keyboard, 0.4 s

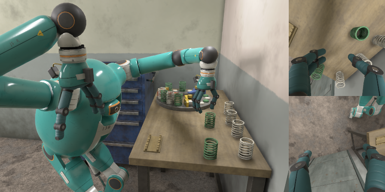R -162 217 482, 0 100 0, 39 0 92, 126, tips 0 -75 146, 12 74 147, -12 74 147. L 266 347 876, 1 100 0, 91 -1 42, 56, tips 0 37 145, 12 -36 146, -12 -36 146. Base. Camera 1287, -1 31 95, 100 2 0

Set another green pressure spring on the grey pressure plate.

B 30 6 -11.7
